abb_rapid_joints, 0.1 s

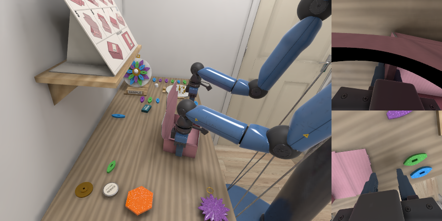R joints 19 8 93 -2 -100 -16, 460 -353 48, 1 -3 -100, -5 -100 3, 44. L joints -23 13 81 -1 -93 21, 479 44 15, 1 1 -100, -5 -100 -1, 13. Torso joints 717. Base. Camera 466 616 576, 13 -84 -53, -98 -20 7
T_ROB_R: MoveAbsJ [18.9,7.7,93.3,-1.5,-100.3,-16.4], vmax, fine, tool0;
T_ROB_R: g_MoveTo 44.5;
T_ROB_L: MoveAbsJ [-23.5,12.7,80.6,-0.7,-93.0,20.8], vmax, fine, tool0;
T_ROB_L: g_MoveTo 13.5;
Set_torso [716.7];
Set_base [0.0,0.0,0.0];

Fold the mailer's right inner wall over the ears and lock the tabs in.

T_ROB_R: MoveAbsJ [18.9,7.9,88.2,-1.8,-96.1,-16.2], vmax, fine, tool0;
T_ROB_L: MoveAbsJ [-23.8,13.0,77.1,-1.9,-91.0,21.5], vmax, fine, tool0;
T_ROB_L: g_MoveTo 9.1;
Set_torso [715.4];
